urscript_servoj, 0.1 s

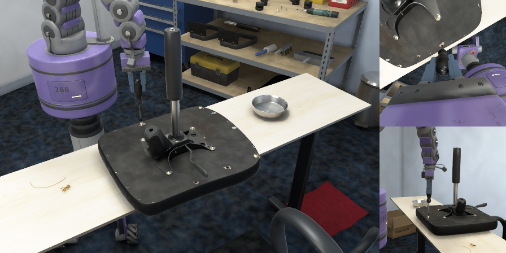R joints -56 8 21 29 -54 17 -110, 338 301 223, 0 -1 -100, 12 -99 1, 29. Torso joints 105. Base. Camera 1474 411 826, -82 5 -57, 7 100 -1
servoj([-0.9716, 0.1422, 0.3688, 0.4989, -0.9472, 0.2892, -1.9113])
rq_move(178)
set_torso([0.105])
set_base([0.000, 0.000, 0.0000])

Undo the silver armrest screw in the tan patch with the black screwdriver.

servoj([-0.9199, 0.1467, 0.2937, 0.5053, -0.7889, 0.2605, -1.4791])
rq_move(255)
set_base([0.000, 0.000, 0.0001])
